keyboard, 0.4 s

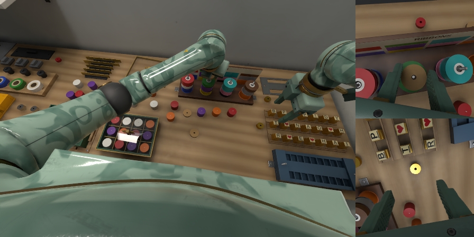R 357 425 236, -1 100 -1, -13 -1 -99, 65. L 136 438 416, 24 87 44, 88 -1 -47, 37. Base. Camera 568, 0 90 43, 100 0 0

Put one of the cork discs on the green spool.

L> d1 f9 x6
